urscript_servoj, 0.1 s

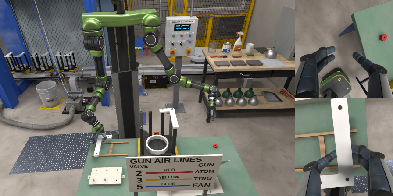R joints 24 -10 95 44 -79 64, 453 -292 74, 33 -8 -94, -21 -98 0, 30, tips 0 -23 144, 12 24 146, -12 24 146. L joints 65 25 53 54 -83 62, 424 673 106, 32 9 -94, 77 -61 20, 43, tips 0 31 145, 12 -30 146, -12 -30 146. Torso joints 748. Base. Camera 1596 -158 1221, -81 18 -56, 23 97 -2
servoj([0.4138, -0.1771, 1.6516, 0.7685, -1.3701, 1.1212]) # right
rq_move(195) # right
set_thumb([0.000, -0.023, 0.144]) # right
set_index([0.012, 0.024, 0.146]) # right
set_middle([-0.012, 0.024, 0.146]) # right
servoj([1.1406, 0.4403, 0.9335, 0.9466, -1.4412, 1.0893]) # left
rq_move(168) # left
set_thumb([0.000, 0.031, 0.145]) # left
set_index([0.012, -0.030, 0.146]) # left
set_middle([-0.012, -0.030, 0.146]) # left
set_torso([0.748])
set_base([0.000, 0.000, 0.0000])

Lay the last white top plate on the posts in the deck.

servoj([0.3025, -0.2077, 1.8524, 0.7372, -1.4191, 1.3211]) # right
rq_move(225) # right
set_thumb([0.000, 0.005, 0.131]) # right
set_index([0.012, 0.000, 0.137]) # right
set_middle([-0.012, -0.001, 0.137]) # right
rq_move(167) # left
set_base([0.000, 0.000, 0.0002])
